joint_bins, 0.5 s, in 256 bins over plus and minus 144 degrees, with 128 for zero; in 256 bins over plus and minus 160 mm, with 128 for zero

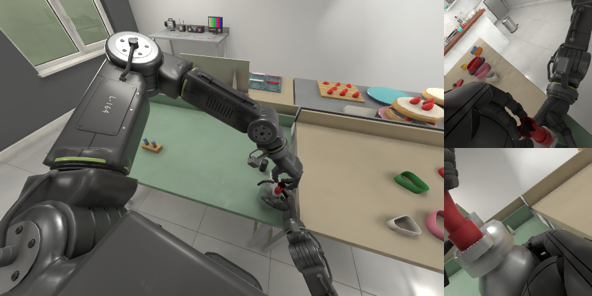R joints -11 26 -34 119 -17 -15 114, 421 -15 882, 34 92 -20, 94 -34 1, 66, tips 13 0 104, 19 78 105, 4 79 106, -9 80 102, -21 76 91. L joints 112 29 -117 117 107 -32 -11, 397 -26 1000, 0 1 -100, -3 100 1, 13, tips 12 -26 104, 21 -59 106, 4 -42 101, -8 -34 51, -18 -33 47. Torso joints 730. Base. Head 27 48. Camera 123 36 1399, 59 30 -75, 45 -89 0

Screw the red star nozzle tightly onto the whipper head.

128 128 128 128 128 128 128 162 129 128 128 128 128 128 128 128 128 128 128 128 128 128 128 131 127 125 131 114 130 150 0 131 104 117 127 139 124 127 141 122 128 128 126 128 128 127 128 128 128 128 128 128
